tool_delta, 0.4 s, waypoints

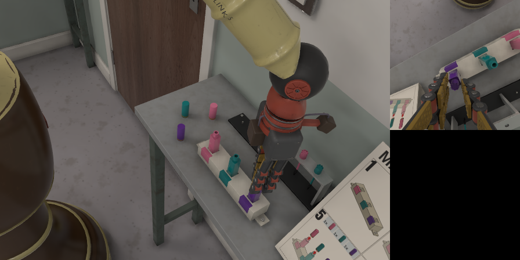R 171 621 416, 0 100 0, -12 0 99, 23. Base. Camera 729, 5 76 65, 100 -7 0

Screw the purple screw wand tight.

R500501500501500403500 B500500500
